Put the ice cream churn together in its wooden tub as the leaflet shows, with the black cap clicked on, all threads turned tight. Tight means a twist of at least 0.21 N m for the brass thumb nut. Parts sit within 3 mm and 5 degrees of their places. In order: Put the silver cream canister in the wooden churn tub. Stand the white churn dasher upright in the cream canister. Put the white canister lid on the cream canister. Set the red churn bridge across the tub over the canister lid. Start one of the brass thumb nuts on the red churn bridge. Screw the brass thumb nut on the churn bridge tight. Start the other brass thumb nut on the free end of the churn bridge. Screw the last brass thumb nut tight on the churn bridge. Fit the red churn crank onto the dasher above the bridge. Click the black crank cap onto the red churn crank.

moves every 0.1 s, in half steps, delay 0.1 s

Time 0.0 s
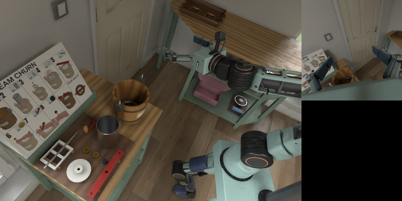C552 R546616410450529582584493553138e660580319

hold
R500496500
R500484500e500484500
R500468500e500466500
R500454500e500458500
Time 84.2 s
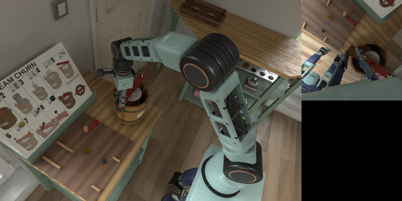C552 R495683387500600499471501596026e539567327

R500496500500608500500
R500496500500604500500
R500496500500584500500
R500496500501560499511
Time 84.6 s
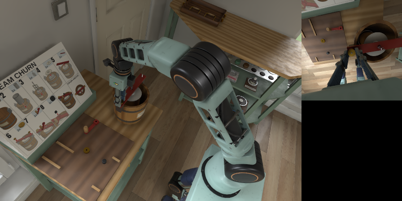C552 R495683387500600499549500587026e535569322

R500496500501532499500
R500496500500506500500
R500500500500478500500
R501502501500454500500
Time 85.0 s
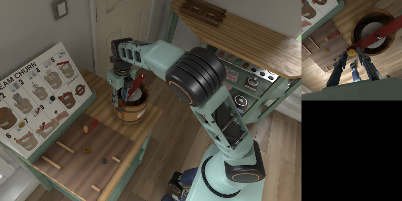C552 R494682387500600500570500571038e533570320

R500500500500426500500
R501500499500404500500
R500500500500394500500
R501500501500392500500
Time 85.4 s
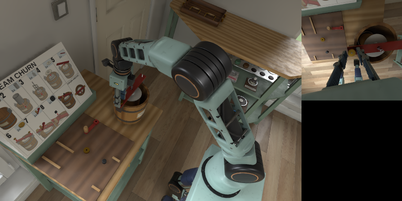C552 R494682387500600500526500597038e536568323

R501500501500394500500
R501500499500392500500
R500500500500394500500
R500500500500392500500
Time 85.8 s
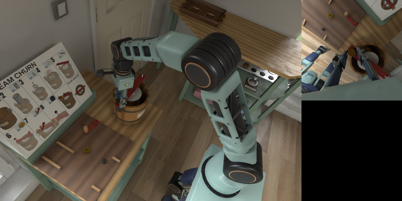C552 R495682387500600500457500590038e541566328

R500500500499394499500
R500500500499392499500
R500500500500394500500
R500500500500394500500
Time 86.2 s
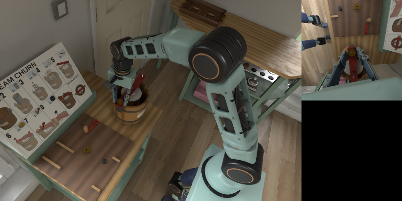C552 R495683387501600500402501520038e545565333

R500498500500394500500
R500500500500394500500
R500500500500394500500
R500500500500392500500
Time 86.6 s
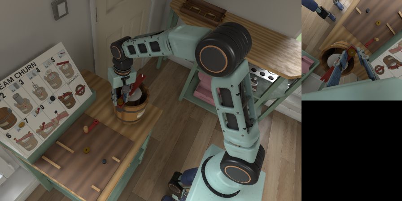C552 R495682387500600500418500443038e549564337

R500500500500392500500
R500500500500392500500
R500500500500394500500
R500502500500394497500
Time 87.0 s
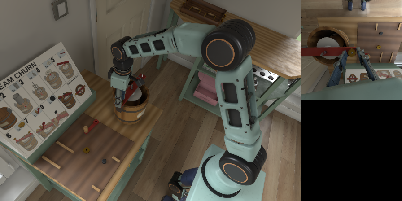C552 R495682387500600500485500401038e553564342

R500502500500392497500
R500500500500394500500
R500498500500394500500
R500500500500392500500
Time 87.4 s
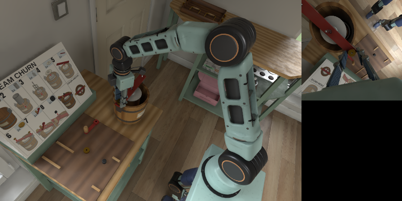C552 R495683387501600500561500421038e556565346

R500500500500394500500
R500500500499394499500
R501500499499392499500
R500502500500394500500
